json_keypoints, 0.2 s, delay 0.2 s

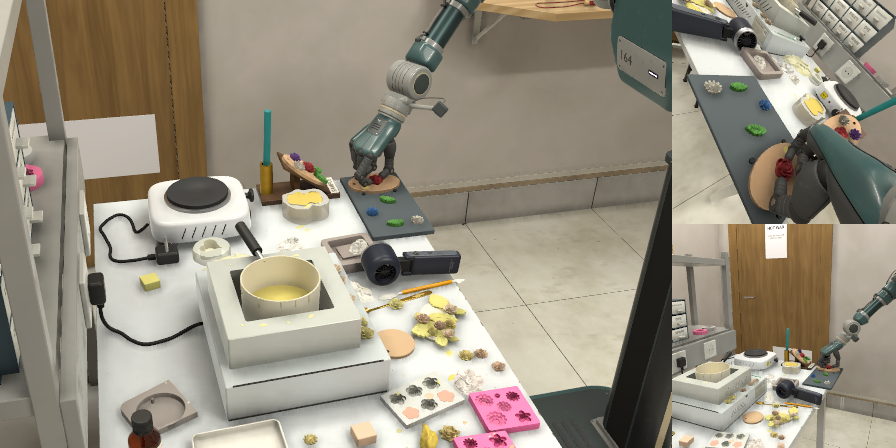R 411 -346 12, 0 0 -100, 87 49 0, 14, tips 17 27 106, 17 66 107, 6 45 66, -10 41 59, -21 40 54. Base. Camera 896 1092 831, -23 -82 -52, -97 26 2
{"arm": {"points": [410.8, -346.1, 132.5, 396.5, -353.9, 12.4, 425.8, -337.2, 12.5], "thumb": [17.2, 26.7, 106.3], "index": [17.4, 66.2, 107.3], "middle": [6.3, 44.6, 66.3], "ring": [-9.9, 41.3, 59.4], "little": [-21.4, 40.3, 54.1]}, "base": [0.0, 0.0, 0.000]}

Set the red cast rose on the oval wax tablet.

{"arm": {"points": [410.7, -347.0, 132.8, 395.4, -355.3, 12.8, 426.5, -337.7, 12.9], "thumb": [17.2, 24.7, 106.4], "index": [17.4, 67.2, 107.3], "middle": [6.3, 44.6, 66.2], "ring": [-10.4, 40.9, 59.8], "little": [-21.0, 40.3, 54.0]}, "base": [-0.2, -0.1, 0.000]}
